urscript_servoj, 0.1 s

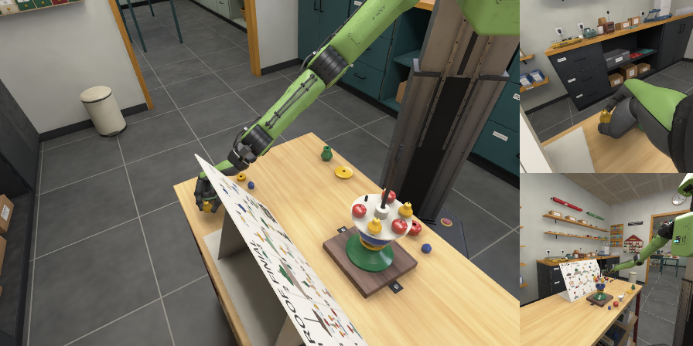R joints 16 40 45 -21 106, 538 -627 812, 69 2 -72, 4 -100 1, 8, tips 15 31 124, 15 65 125, 6 43 67, -10 41 59. Torso joints 758. Camera 975 -286 1403, -68 -28 -67, -31 95 -8
servoj([0.2720, 0.6922, 0.7854, -0.3671, 1.8508])
rq_move(233)
set_thumb([0.015, 0.031, 0.124])
set_index([0.015, 0.065, 0.125])
set_middle([0.006, 0.043, 0.067])
set_ring([-0.010, 0.041, 0.059])
set_torso([0.758])

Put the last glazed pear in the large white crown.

servoj([0.1031, 0.7658, 1.0806, -0.5244, 1.9835])
rq_move(255)
set_thumb([0.015, 0.040, 0.122])
set_index([0.016, 0.057, 0.123])
set_middle([0.006, 0.043, 0.064])
set_ring([-0.010, 0.041, 0.058])
